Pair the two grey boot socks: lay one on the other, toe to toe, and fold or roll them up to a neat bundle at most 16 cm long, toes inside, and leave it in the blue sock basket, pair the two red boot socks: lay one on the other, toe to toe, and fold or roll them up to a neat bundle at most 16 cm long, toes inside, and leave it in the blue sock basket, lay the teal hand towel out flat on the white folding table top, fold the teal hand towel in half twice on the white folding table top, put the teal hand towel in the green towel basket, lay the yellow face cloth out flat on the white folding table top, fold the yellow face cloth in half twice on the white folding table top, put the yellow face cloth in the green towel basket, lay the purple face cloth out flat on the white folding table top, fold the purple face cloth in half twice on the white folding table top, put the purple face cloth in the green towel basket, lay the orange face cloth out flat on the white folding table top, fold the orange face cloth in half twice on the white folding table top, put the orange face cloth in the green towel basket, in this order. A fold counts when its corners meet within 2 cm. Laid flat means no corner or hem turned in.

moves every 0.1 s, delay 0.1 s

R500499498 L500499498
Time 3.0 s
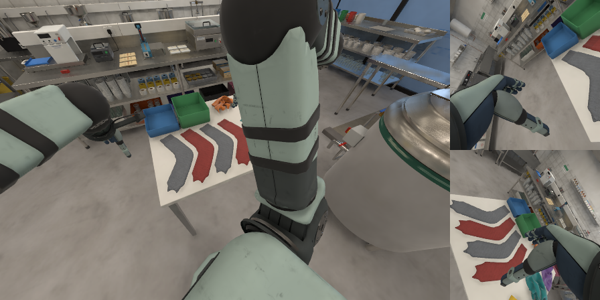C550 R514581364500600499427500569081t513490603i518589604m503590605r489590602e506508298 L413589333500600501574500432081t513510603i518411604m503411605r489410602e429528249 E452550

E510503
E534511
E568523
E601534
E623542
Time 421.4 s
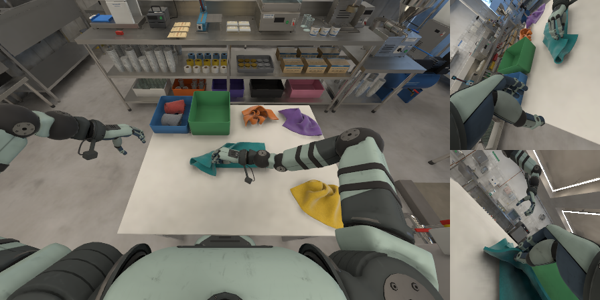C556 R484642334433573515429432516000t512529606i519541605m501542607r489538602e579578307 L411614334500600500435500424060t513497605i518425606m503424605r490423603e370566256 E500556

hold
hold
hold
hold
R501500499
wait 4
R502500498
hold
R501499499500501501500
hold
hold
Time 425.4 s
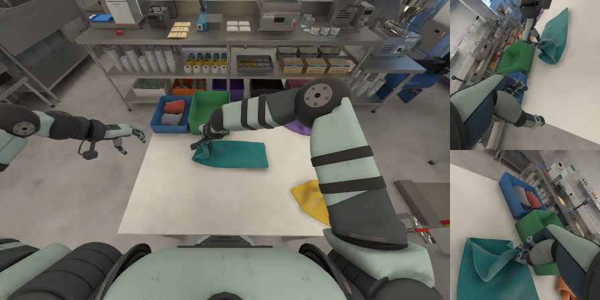C556 R475635356498600500460499592000t510528606i519539605m501541606r489538602e538547308 L411614334500600500435500424060t513497605i518425606m503424605r490423603e370566256 E500556

R496507507494509496500
R498505505496507497500
R499503502498504499500
R500501500499502500500
hold
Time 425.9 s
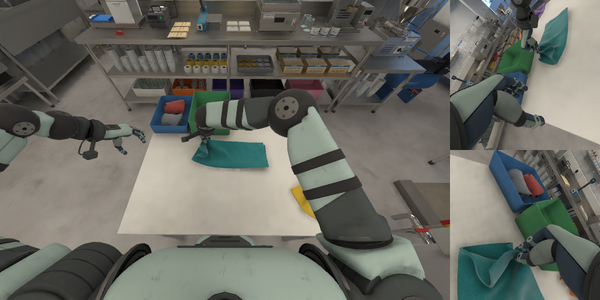C556 R473638359503599490475510596000t510528606i519539605m501541606r489538602e528552307 L412614334500600500435500424060t513497605i518425606m503424605r490423603e370566256 E500556

hold
hold
hold
R501500499501499500500
R500502499501498500500
R499504500501496500500
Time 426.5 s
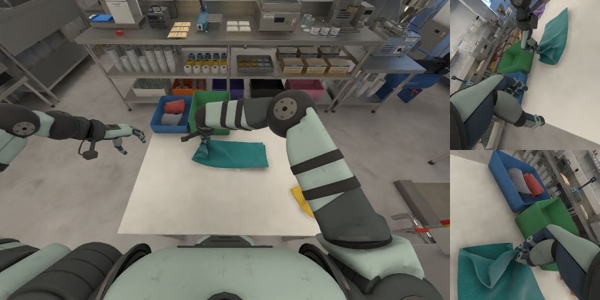C556 R473639359503599490475510596000t510528606i519539604m501541606r489538602e528552307 L411614334500600500434500424060t513497605i518425606m503424605r490423603e370566256 E500556

R498505500500495500500
R498505500501494500500
R498506500501494501500
R499505500501496501500
R499503500500497500500
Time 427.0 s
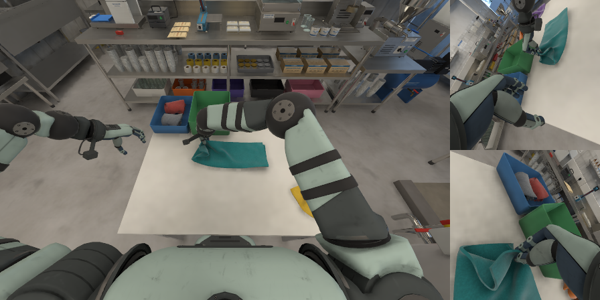C556 R471641360503600492466509594000t510528606i519539605m501541606r489538602e528554308 L411614334500600500435500424060t513497605i518425606m503424605r490423603e370566256 E500556

hold
hold
R501499499
hold
Ri498490495
Rt504515495i499499499m502499498r499507501
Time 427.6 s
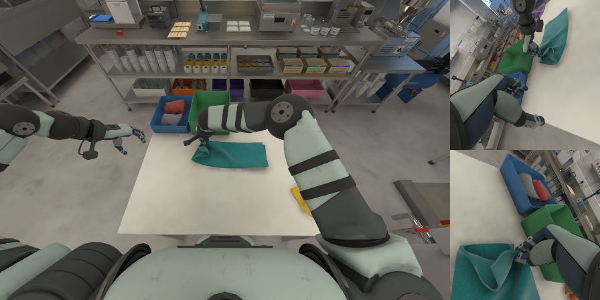C556 R471642360504600492464509593000t510528606i518539605m501541606r489538602e528555308 L411614334500600500435500424060t513497605i518425606m503424605r490423603e370566256 E500556

Rt503497499i500515502m501514500r499517502
R501499499501500501500t503484499i501525501m500525500r499524501
Rt502480499i500523500m501521500r500521500
R500498499i500518499m501514499r501511499
Rt500493499i500508499m501506498r501508499
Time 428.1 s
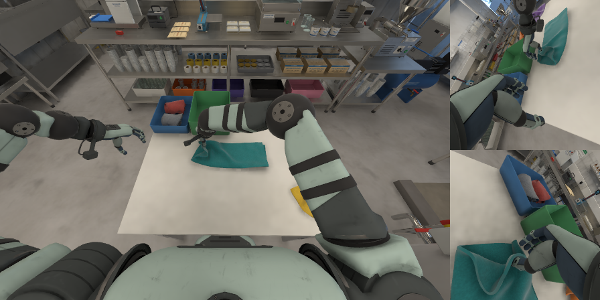C556 R471642360503600493463508593036t512515605i518563606m502564606r488562603e528555308 L411614334500600500435500424060t513497605i518425606m503424605r490423603e370566256 E500556

R500499498501500500500m501503499
hold
R500499499501500501500
hold
R501499499501500501500
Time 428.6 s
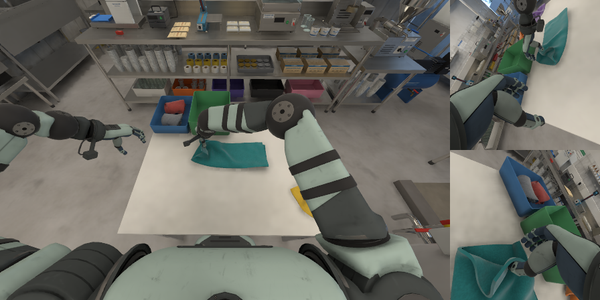C556 R470642360502600494464506593045t512511604i518568605m504568605r489568603e528555308 L411614334500600500435500424060t513497605i518425606m503424605r490423603e370566256 E500556

R501499498
hold
R500498499501500500500
hold
hold
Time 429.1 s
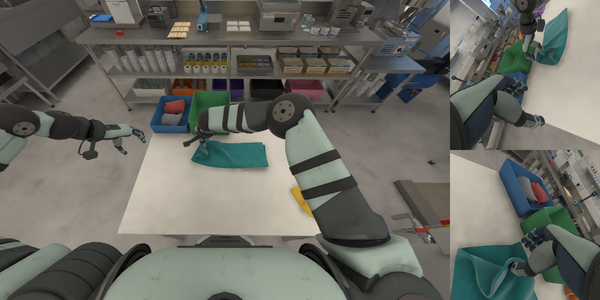C556 R470642360502600495463505593045t512511604i518568605m504568605r489568603e528555308 L411614334500600500434500424060t513497605i518425606m503424605r490423603e370566256 E500556

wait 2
R500498500501500501500
R497497501
R494494502502500501500
R492491501503500501500
R493488500503501501500
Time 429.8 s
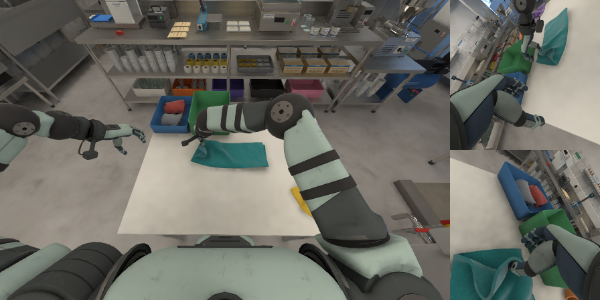C556 R468640361501600498463503593045t512511604i518568605m504568605r489568603e527555308 L411614334500600500435500424060t513497605i518425606m503424605r490423603e370566256 E500556

R495487499502501501500
R497486498
R498484497
R498483497
R499484498
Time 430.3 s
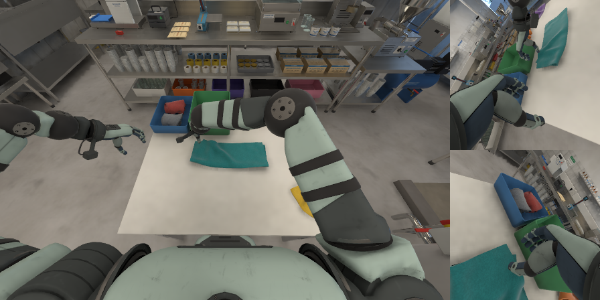C556 R465633361500600500464500593045t512511604i518568605m504568605r489568603e526551306 L411614334500600500435500424060t513497605i518425606m503424605r490423603e370566256 E500556

R501489498
R501493498
R501495499
hold
R501499499
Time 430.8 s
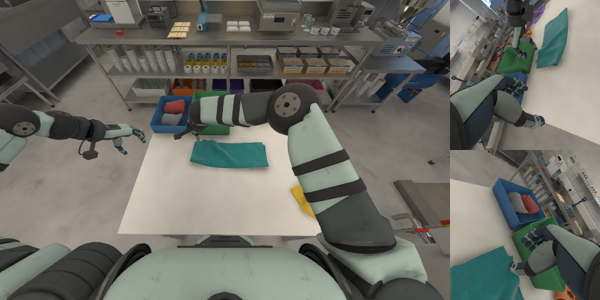C556 R465629361500600500464500593045t512511604i518568605m504568605r489568603e526548305 L411614334500600500435500424060t513497605i518425606m503424605r490423603e370566256 E500556

hold
R502500498 Lt500499500m500502500
R506498497500499500500 L502499499t500496500i500504500m500505500r500504500
R512496496501498501500e514498504 L504499499501501500500t500497500i500501500m500501500
R522494494501497501500 L507499499501503500500t500500499i500499500m500501500r500500499
R532492493501496501500 L510499499500505500500t500498500i500502500m500501500r500501500
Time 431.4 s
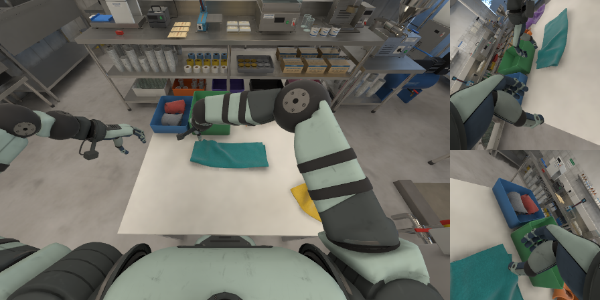C556 R468628360499600501462499593045t512511604i518568605m504568605r489568603e530547306 L412614334501600500434501425055t513494605i518427606m503427605r490427603e370566256 E500556

R540490491501494501500 L514500500500506501500t500496500m500502500r500501500
R546489490502493501500 L516500501500506501500t500499500i500499500m500501500
R547489489502493501500 L518500502500507500500i500501500m500501500
R546490489502493501500 L520501502500507500500t500501500
R545491490501493501500e550495490 L522501502500507500500
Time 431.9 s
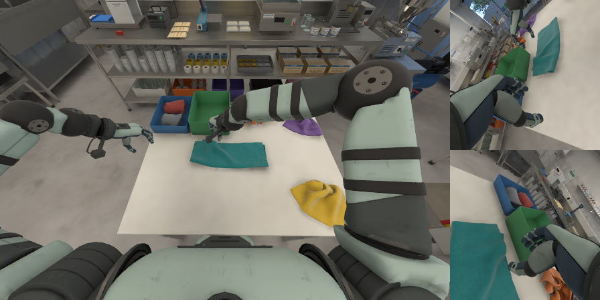C556 R489623355497600504452495588045t512511604i518568605m504568605r489568603e552538304 L419614335500600500425500433053t513493604i518427606m503428605r490427602e371564261 E500556

R546492490501493501500e552498487 L523501503500507500500
R546493490502493501500e550500483 L524501504500506500500
R546494490502493501500 L526502503500506500500
R546495490502493501500 L527502503501507500500
R546496490501493502500 L528502504501507500500
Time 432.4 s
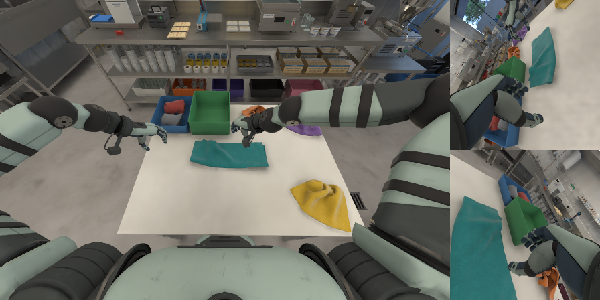C556 R513619350495600507441491580045t512511604i518568605m504568605r489568603e579537296 L432616337500600500418500443053t513493604i518428606m504428605r490427602e374560268 E500556

R545498491501494502500 L529503504500508500500
R546499491502494502500 L530504504500510500500e513497524
R545499492503494502500 L532505505500510499500
R545500491502493502500e537521468 L534507506500511499500
R544500491502493503500 L537508507500511500500
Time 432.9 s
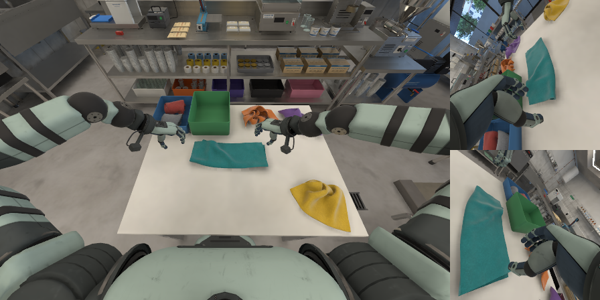C556 R536619345490599510433486573045t512511604i518568605m504568605r489568603e601543280 L448618341500600500410500457053t513493604i518428606m504428605r490427602e381558280 E500556

R545500492502494503500 L539510507500511500500
R545500492502494502500 L542512508500511500500
R545500492502494502500 L543513508501511500500
R544501492502494502500 L544514509501511499500
R544501492503494502500 L547515509500511499500e539510531
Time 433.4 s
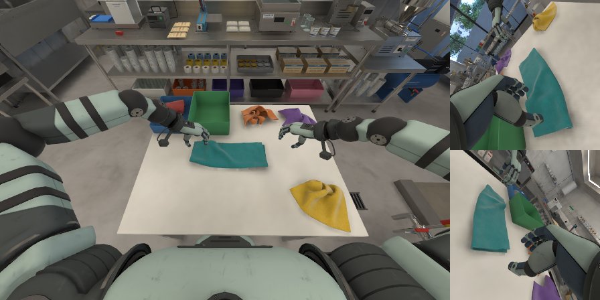C556 R559620341484598512426480564045t512511604i518568605m504568605r489568603e615554263 L469624345500600500403500477053t513493604i518428606m504428605r490427602e395557295 E500556

R543502493503494502500 L549515510500511500500
R542502493502494502500 L549516510500511500500
R538502493502494502500 L545515509501510499500
R532502494502495502500 L539513508501508499500
R522501495501497501500 L528509506501506500500
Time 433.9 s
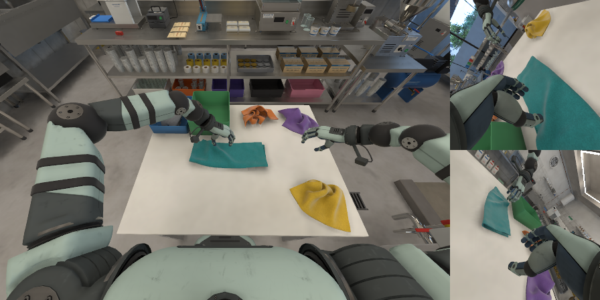C556 R580621338478596515420473554045t512511604i518568605m504568605r489568603e619563252 L494633351500600500400500496053t513493604i518428606m504428605r490427602e417561309 E500556

R513500496500498500500 L517505503500504500500
R505499497 L507502500
L501500499
hold
hold
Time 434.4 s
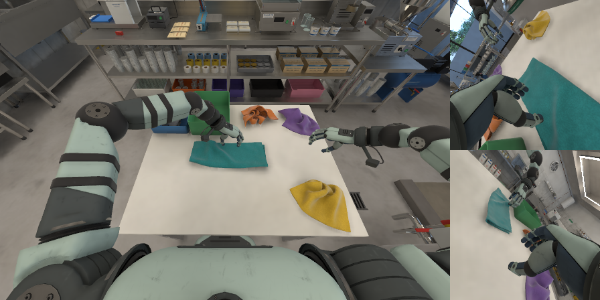C556 R586622337477596515419472552045t512511604i518568605m504568605r489568603e620564252 L501635352500600500400500501053t513493604i518428606m504428605r490427602e427562312 E500556

hold
hold
hold
R498499498 L498499499
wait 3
L499502499
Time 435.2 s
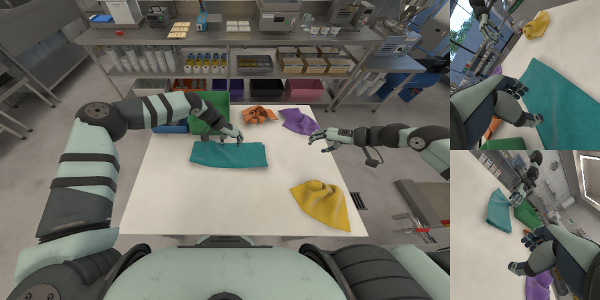C556 R585622337477596514419473552045t512511604i518568605m504568605r489568603e620564252 L501635352500600500400500501053t513493604i518428606m504428605r490427602e427562312 E500556

L499506499
L499511499
L499514499
L499517499
L499518499
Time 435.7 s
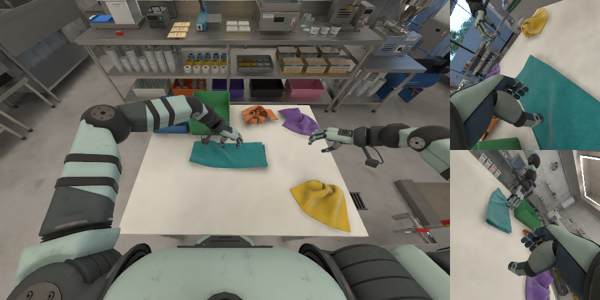C556 R585622337477596514419472552045t512511604i518568605m504568605r489568603e620564252 L501640352500600500400500501053t513493604i518428606m504428605r490427602e428565313 E500556

L499517499
L499516499e503515502
Re500501502 L499512499
L499508499
hold
